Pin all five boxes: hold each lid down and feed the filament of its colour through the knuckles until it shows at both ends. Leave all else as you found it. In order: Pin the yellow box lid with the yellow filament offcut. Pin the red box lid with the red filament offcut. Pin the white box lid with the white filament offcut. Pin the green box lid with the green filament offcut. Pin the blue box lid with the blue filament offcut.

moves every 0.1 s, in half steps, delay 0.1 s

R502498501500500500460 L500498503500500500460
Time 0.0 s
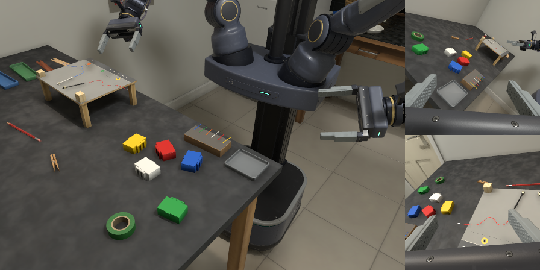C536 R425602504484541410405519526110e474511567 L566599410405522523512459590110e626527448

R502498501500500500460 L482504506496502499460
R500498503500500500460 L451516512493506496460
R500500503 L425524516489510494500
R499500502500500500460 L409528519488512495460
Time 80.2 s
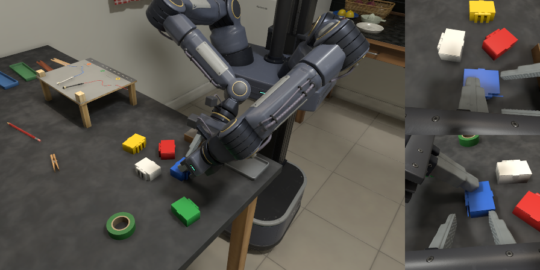C536 R494646419451561437421500561050e470565492 L485643409444573540559501581000e574564426

R493498505493512505500
R497496495
R492494491
R492492491
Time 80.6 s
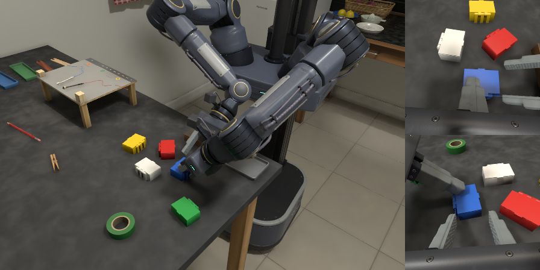C536 R491645421444556438426500567050e471566491 L485643409444573540559500581000e574564426

R492492491
R490494490
R490494490
R490496490
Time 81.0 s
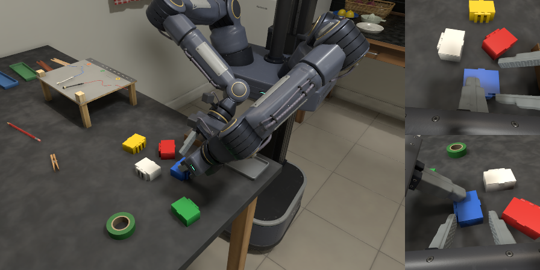C536 R489644419444556438426500567050e470565491 L485643409444573540559500581000e574564426

R491496492
R494498495
hold
R499500502
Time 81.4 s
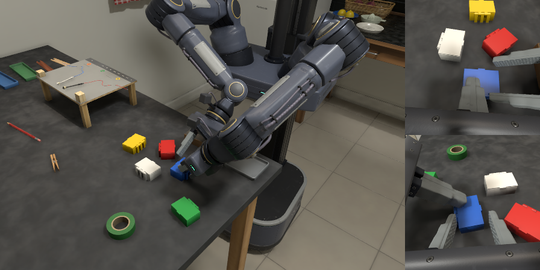C536 R488643417445556438426500567050e470565492 L485643409444573540559500581000e574564426

hold
hold
R507490511 L502492507
R515480520 L505476504501502498540
R524462528 L516456493500502500540
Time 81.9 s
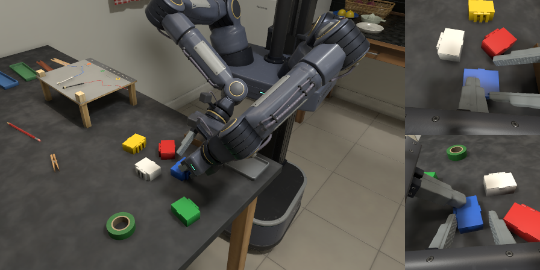C536 R489642418445556439426500567050e470564492 L485642409445573541559500581000e575563426

R527450530 L532448480500500500540
R529444531 L543446473500500500540
R527442530 L543446470500500500540
R525446529 L539450472500500500540
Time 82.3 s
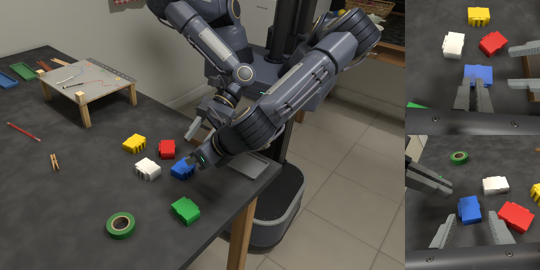C536 R494632424445556438426500567050e471558494 L492632404445573541560500580015e579558426

R522454526 L533458478500500500540
R513472519 L520474488500500500534
L510488498
R500498503
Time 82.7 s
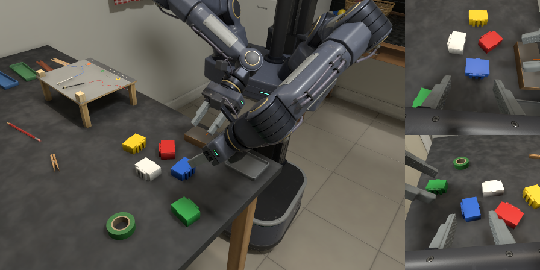C536 R498625428445556438426500567050e472551496 L498625400445573541559500580070e583554427

hold
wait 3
L497500503
hold
hold
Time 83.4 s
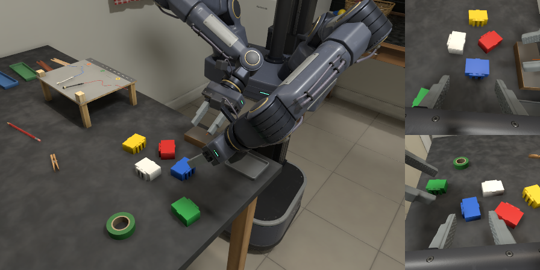C536 R498625428444556439426500567050e472551496 L497625400445573541559500580070e583554427

hold
hold
hold
hold
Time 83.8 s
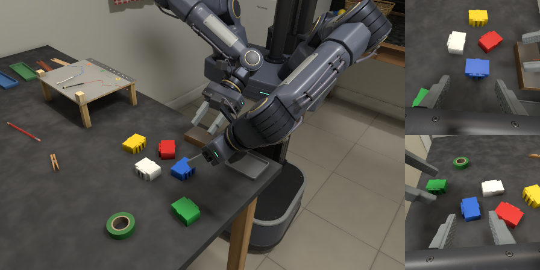C536 R498625428444556439426500567050e472551496 L497625400445573541559500580070e583554427

hold
hold
hold
hold
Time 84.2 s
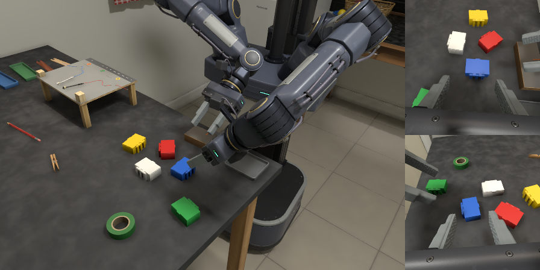C536 R498625428444556439426500567050e472551496 L497625400445573541559500580070e583554427

hold
hold
hold
hold
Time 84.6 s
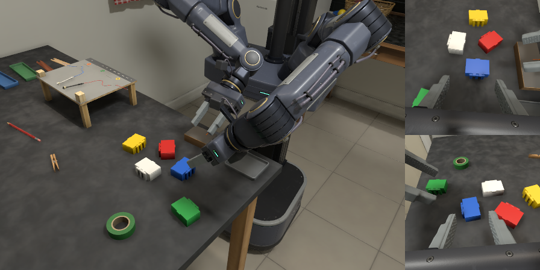C536 R498625428444556439426500567050e472551496 L497625400445573541559500580070e583554427

hold
hold
hold
hold
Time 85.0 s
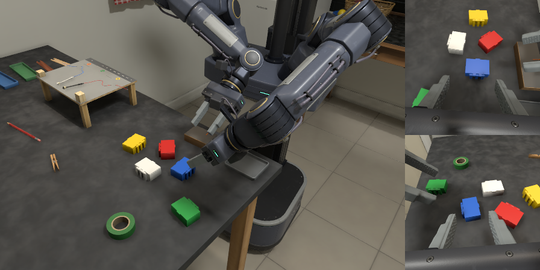C536 R498625428444556439426500567050e472551496 L497625400445573541559500580070e583554427

done
